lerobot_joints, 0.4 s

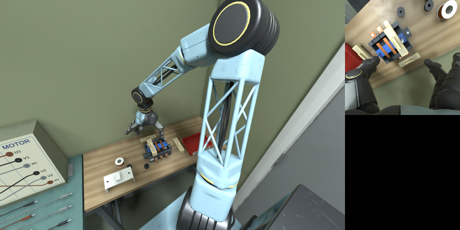R joints 60 26 60 125 -32 45 -22, 554 -79 995, 1 0 -100, 73 68 1, 120, tips 0 -73 176, 30 124 157, 0 70 178, -30 124 157. Torso joints 488. Camera 7 153 1647, 61 -44 -66, -59 -81 0
{"j1.pos": 60.1, "j2.pos": 26.1, "j3.pos": 60.3, "j4.pos": 125.4, "j5.pos": -32.2, "j6.pos": 45.0, "j7.pos": -21.5, "grip.pos": 79, "thumb_x.pos": 0.0, "thumb_y.pos": -72.8, "thumb_z.pos": 176.1, "index_x.pos": 30.3, "index_y.pos": 124.0, "index_z.pos": 157.3, "middle_x.pos": 0.0, "middle_y.pos": 70.3, "middle_z.pos": 178.4, "ring_x.pos": -30.3, "ring_y.pos": 124.2, "ring_z.pos": 157.2, "t1.pos": 488.0}

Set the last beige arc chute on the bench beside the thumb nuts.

{"j1.pos": 55.8, "j2.pos": 19.1, "j3.pos": 53.3, "j4.pos": 130.2, "j5.pos": -23.4, "j6.pos": 40.2, "j7.pos": 9.7, "grip.pos": 78, "thumb_x.pos": 0.0, "thumb_y.pos": -72.3, "thumb_z.pos": 176.2, "index_x.pos": 30.3, "index_y.pos": 124.6, "index_z.pos": 156.6, "middle_x.pos": 0.0, "middle_y.pos": 70.0, "middle_z.pos": 178.5, "ring_x.pos": -30.3, "ring_y.pos": 123.9, "ring_z.pos": 157.4, "t1.pos": 488.5}
